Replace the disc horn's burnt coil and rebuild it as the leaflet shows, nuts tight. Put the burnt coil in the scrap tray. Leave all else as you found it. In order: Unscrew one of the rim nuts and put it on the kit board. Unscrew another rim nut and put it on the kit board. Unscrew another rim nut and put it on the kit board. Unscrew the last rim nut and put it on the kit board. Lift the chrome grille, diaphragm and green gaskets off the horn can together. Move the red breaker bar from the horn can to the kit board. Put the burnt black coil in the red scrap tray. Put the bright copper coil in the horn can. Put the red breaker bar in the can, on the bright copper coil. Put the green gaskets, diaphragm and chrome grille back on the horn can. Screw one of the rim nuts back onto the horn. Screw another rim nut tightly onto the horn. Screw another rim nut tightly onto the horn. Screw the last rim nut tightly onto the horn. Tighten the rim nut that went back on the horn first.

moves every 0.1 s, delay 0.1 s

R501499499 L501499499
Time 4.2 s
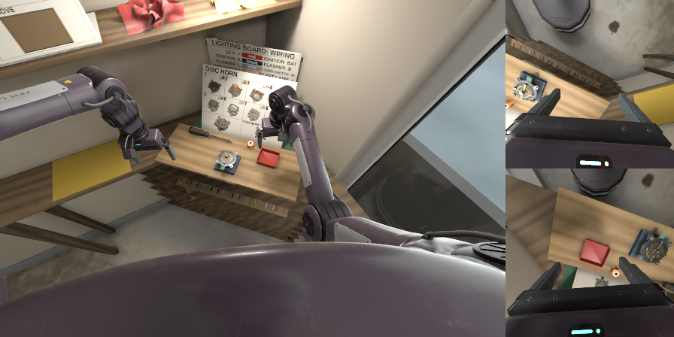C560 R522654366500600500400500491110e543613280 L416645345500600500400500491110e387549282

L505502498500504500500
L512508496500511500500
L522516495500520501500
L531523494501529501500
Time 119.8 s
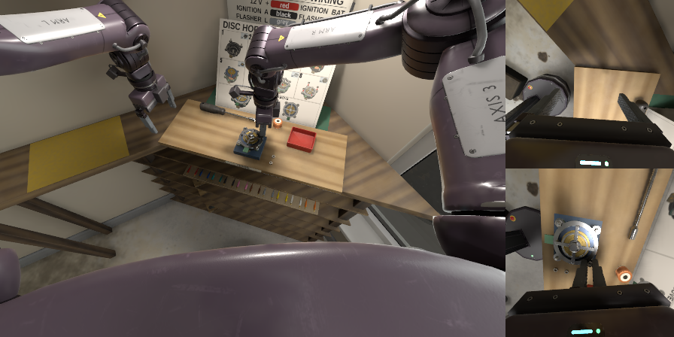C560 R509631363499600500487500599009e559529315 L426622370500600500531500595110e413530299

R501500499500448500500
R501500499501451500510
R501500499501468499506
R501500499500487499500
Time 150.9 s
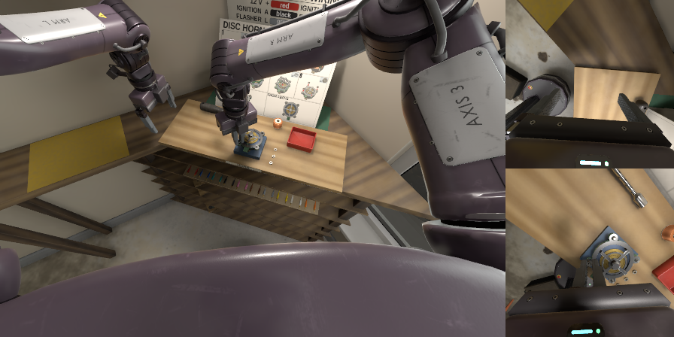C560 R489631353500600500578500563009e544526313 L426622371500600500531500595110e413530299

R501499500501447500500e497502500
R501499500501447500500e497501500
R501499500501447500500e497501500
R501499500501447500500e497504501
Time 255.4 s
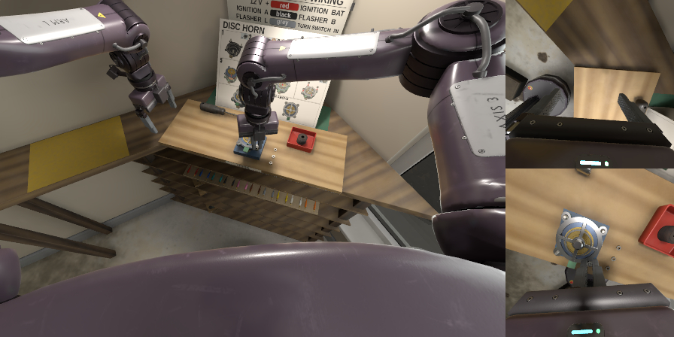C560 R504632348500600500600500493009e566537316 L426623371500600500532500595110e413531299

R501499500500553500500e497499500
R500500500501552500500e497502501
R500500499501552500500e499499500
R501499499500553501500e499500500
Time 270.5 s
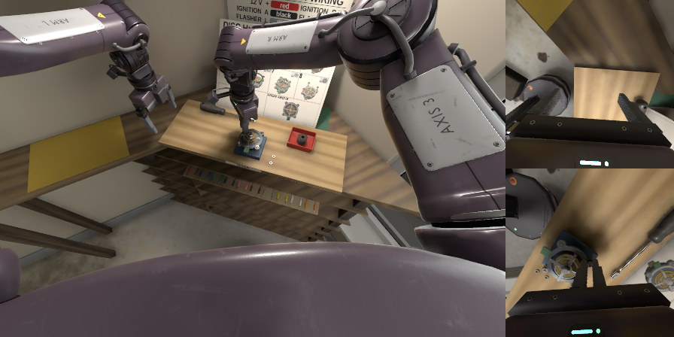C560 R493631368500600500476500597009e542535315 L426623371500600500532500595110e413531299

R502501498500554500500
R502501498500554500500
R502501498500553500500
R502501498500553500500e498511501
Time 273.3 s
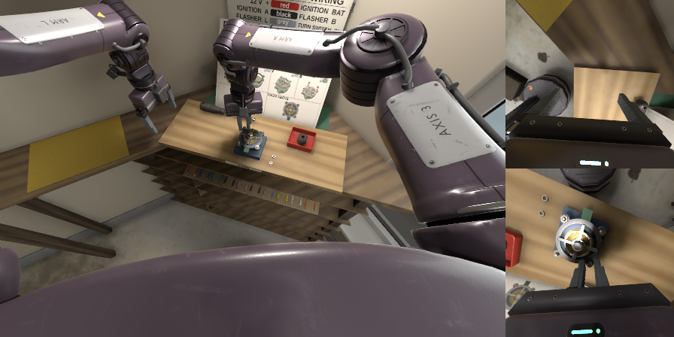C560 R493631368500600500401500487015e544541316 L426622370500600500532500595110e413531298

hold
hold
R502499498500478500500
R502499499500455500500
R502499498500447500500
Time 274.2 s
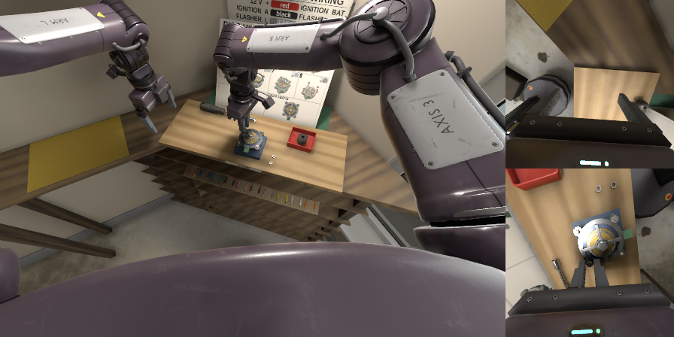C560 R493631368500600500470500405015e542534315 L426622370500600500532500595110e413531299

R502499499500448500500
R502500499500448500500e497504500
R501499498500447500500
R502499499500447500500e497504500
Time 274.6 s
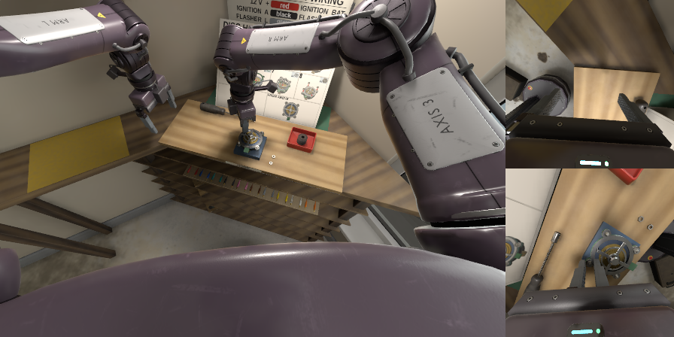C560 R493631367500600500539500408015e542534315 L426623371500600500532500595110e413531299

R502499499501447500500e496504500
R502500498500448500500e497504500
R501499498500448500500e496504500
R501499498500447500500e497504500
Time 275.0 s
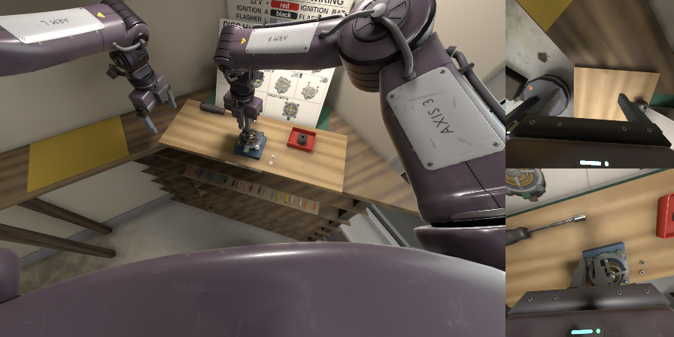C560 R493631368500600500596500473015e542534315 L426623371500600500532500595110e413531299

R502500498500447500500e498504500
R502499499500447501500
R501499499500447501500e496503500
R501499498500448500500e496505500
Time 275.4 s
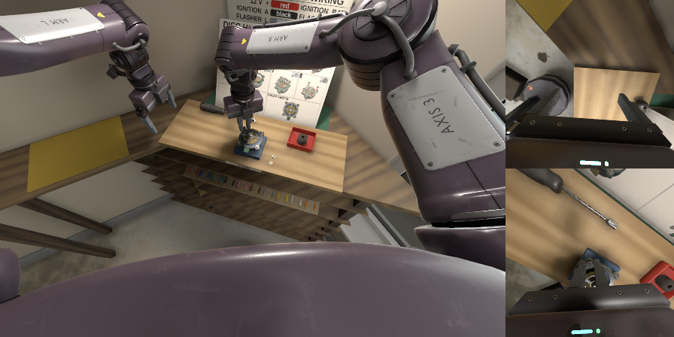C560 R493631368500600500586500551015e542534315 L426622371500600500532500595110e413531299

R501500498500448500500e497505500
R501499499501447500500e495501499
R502499499500447500500e496501499
R502499498500447500500e496503500
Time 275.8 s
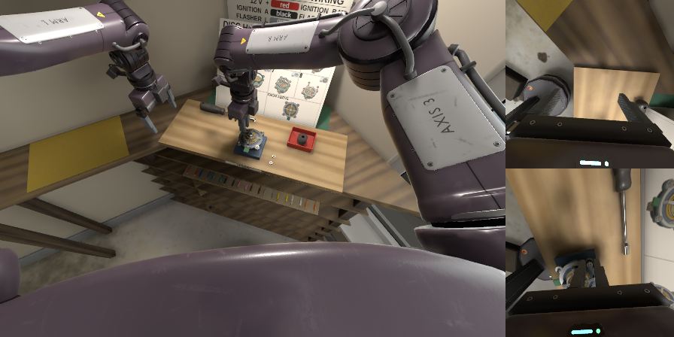C560 R493631368500600500523500597015e541533314 L426622370500600500532500595110e413530298

R501499498500448500500e497503500
R501499498500448500500e496504500
R501499498500451500485
R501500499500468500500
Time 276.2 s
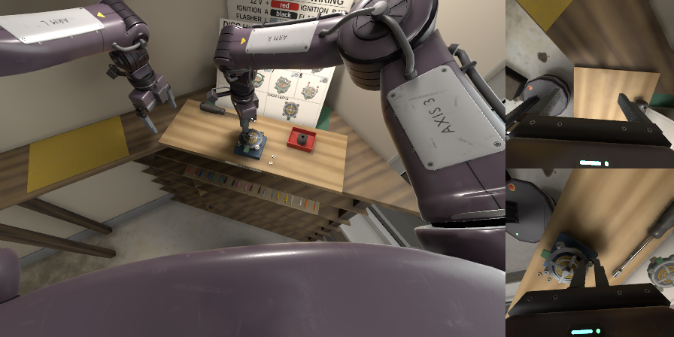C560 R493631368500600500448500586015e541532314 L426622370500600500532500595110e413531298

R502499499500487500500
R502499498
hold
hold
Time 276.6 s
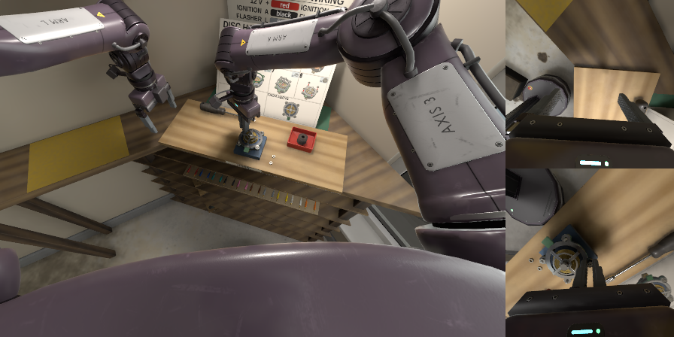C560 R493631368500600500439500579009e541532314 L426622370500600500532500595110e413531298

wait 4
R503499498
hold
hold
hold
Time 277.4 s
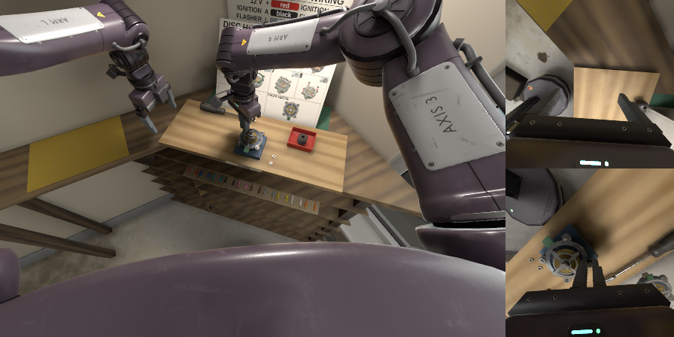C560 R493631368500600500439500579009e542531314 L426622370500600500532500595110e413531298

R501499498500522500500
R501499498500544500500
R502499498500552500500
R502499498500553500500
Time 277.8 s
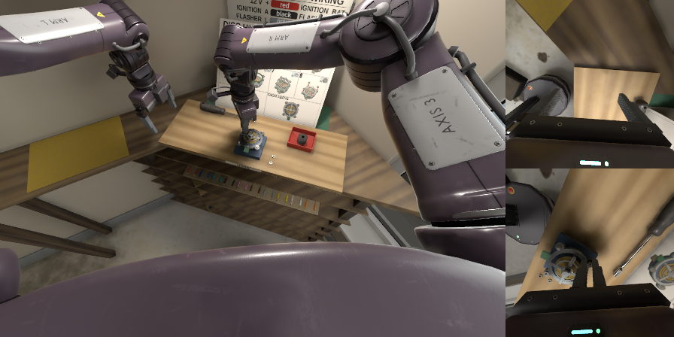C560 R493631368500600500487500599009e543535315 L426622370500600500532500595110e413531298

R502499498500553500500
R501499498500552500500
R501499498500552500500
R502499498500553500500e496506500
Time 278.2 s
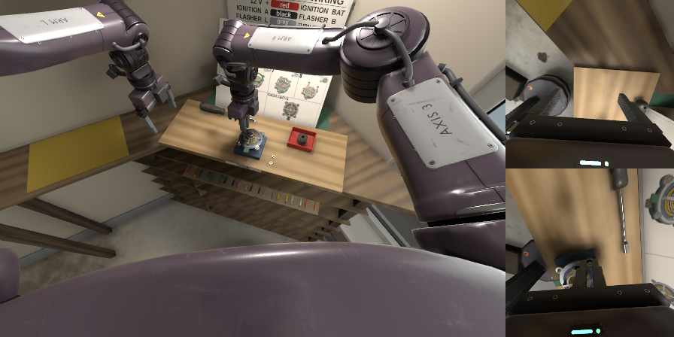C560 R493631368500600500554500584009e544540316 L426622370500600500532500595110e412531298

R502499498500553500500
R501499497500552500500e497503500
R502499498500553500500e495499499
R502499498500553500500e494501499
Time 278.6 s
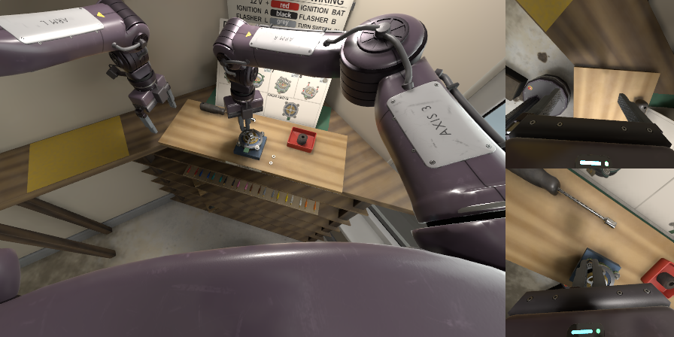C560 R493631367500600500600500509009e544541316 L426622370500600500532500595110e412531298

R501499498500552500500e497503500
R501499498500553500500e497501500
R502499498500553500500e494501499
R502499498500553500500
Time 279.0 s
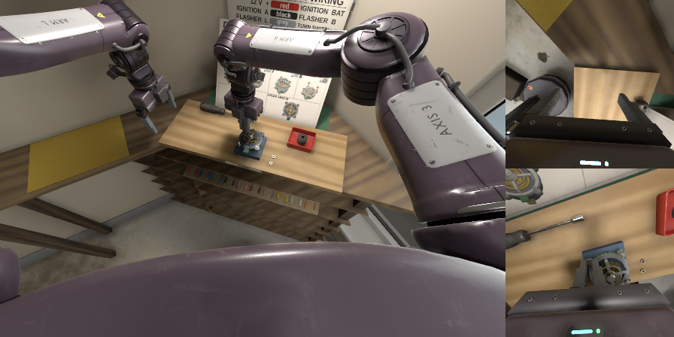C560 R493631368500600500576500435009e544541316 L426623370500600500532500595110e412531298

R501499498500553500500e496505500
R501499498500552500500e494499499
R501499498500552500500e494500499
R501499498500553500500e493503499
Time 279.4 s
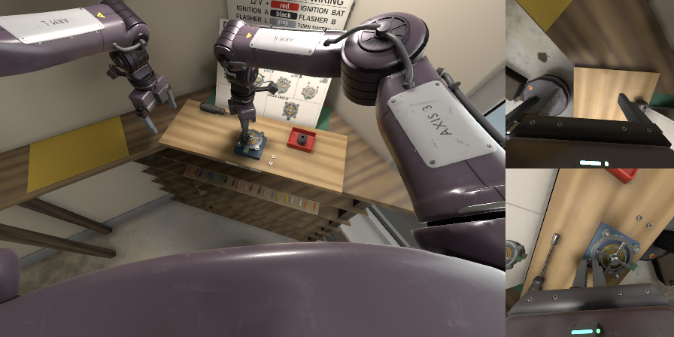C560 R493631368500600500506500400009e544541316 L426622370500600500532500595110e412531299

R502499498500553500500e494501499
R502499498500553500500
R502499498500553500500e497504500
R502499498500553500500e494500499
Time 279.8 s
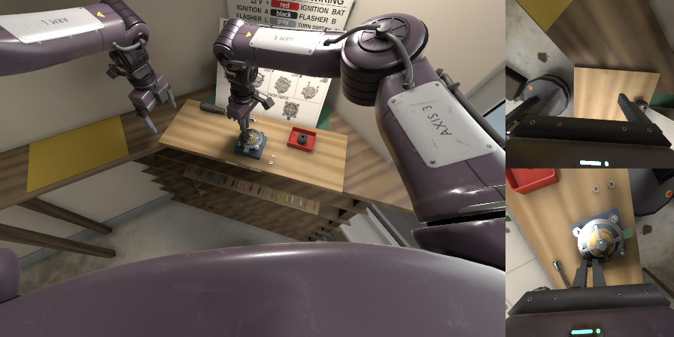C560 R493631367500600500432500427009e545541316 L426622370500600500532500595110e413530298

R501499498500552500500e493502499
R501499498500549501510e494504499
R502499498500532501506
R502499498500513500500
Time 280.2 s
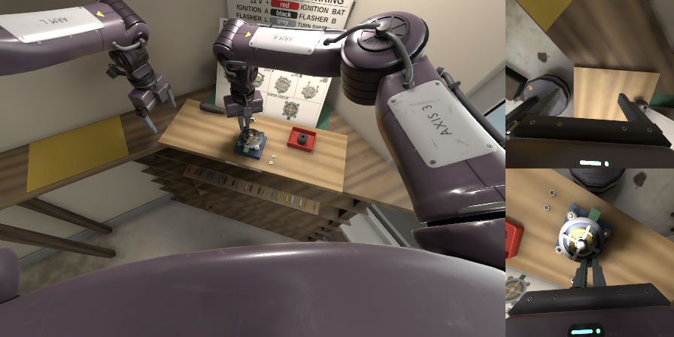C560 R493631367500600500401500484009e545541316 L426622370500600500532500595110e413530298

hold
R501499498
hold
hold
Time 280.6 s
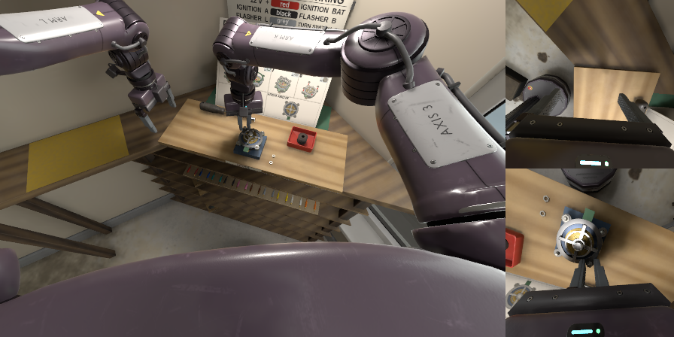C560 R493631367500600500401500487015e544541316 L426622371500600500532500595110e413530298

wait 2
R501499498500478500500
R501499498500455500500
R501499498500448500500
R502499498500448501500e492487497
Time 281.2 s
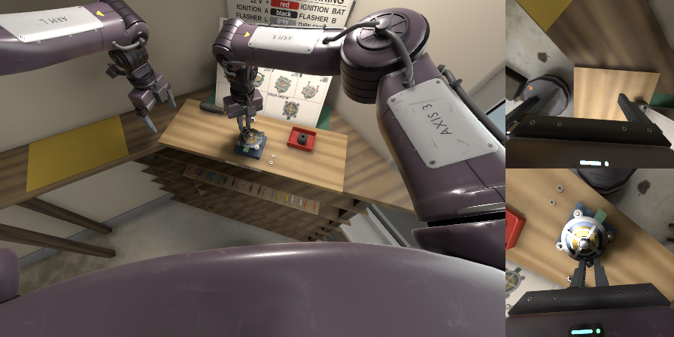C560 R493631367500600500411500455015e544539316 L426622370500600500532500595110e413530298

R502499499500447501500
R502499499500447500500
R501500498500447500500e495500499
R501499499501448500500
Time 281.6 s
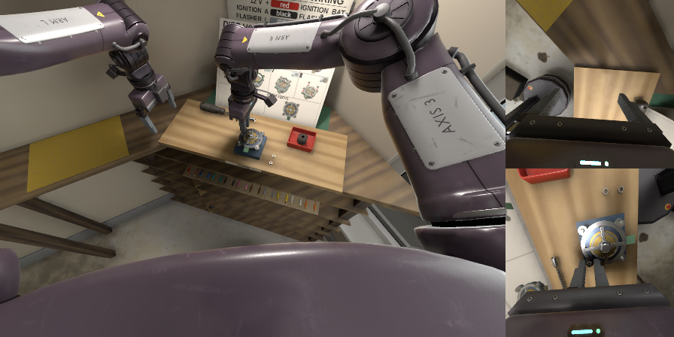C560 R493631368500600500480500402015e542534315 L426622370500600500532500595110e413530299

R502499498501448500500e497502500
R502499498500447500500e499507501
R502500498500447500500
R502499499500448500500e497504500
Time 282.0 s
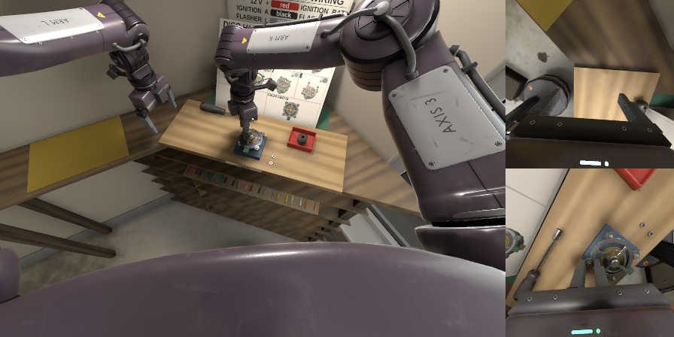C560 R493632367500600500557500418015e542533315 L426623371500600500532500595110e413531299

R501499499500448500500
R501500498500448500500e496504500
R502498499501447500500e497503500
R502500498500447501500e497503500
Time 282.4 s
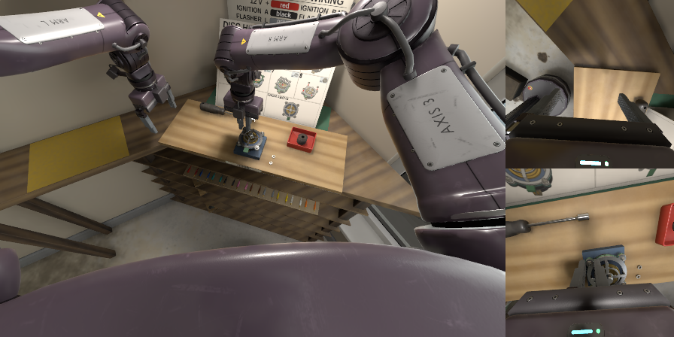C560 R493631367500600500599500483015e542534315 L426622371500600500532500595110e413531299

R502499499500447500500e497504500
R501499498500447500500e495504500
R501499498500448500500e496503500
R501499499500448500500e497504500
